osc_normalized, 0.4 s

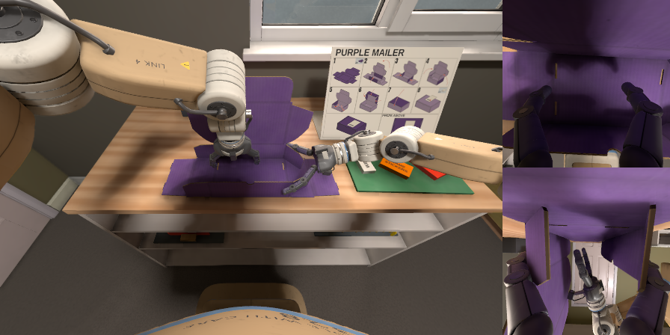R 465 -94 48, 1 93 -38, -100 2 0, 126, tips 0 -89 137, 0 86 138. L 480 46 51, 32 2 -95, 9 -100 1, 112, tips 0 64 147, 0 -64 147. Base. Head 0 50. Camera 111 -2 472, 64 0 -77, 0 -100 0

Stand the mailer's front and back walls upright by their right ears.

[0.000, 0.000, 0.000, 0.000, 0.000, 0.000, -1.00, 0.000, -0.008, -0.002, 0.000, 0.013, -0.005, -0.058, 0.159, 0.214, -0.057, 0.205, 0.381, -0.79, 0.000, 0.000, 0.000, 0.000, 0.000, 0.000, 0.000, 0.000, 0.000, 0.000, 0.000]
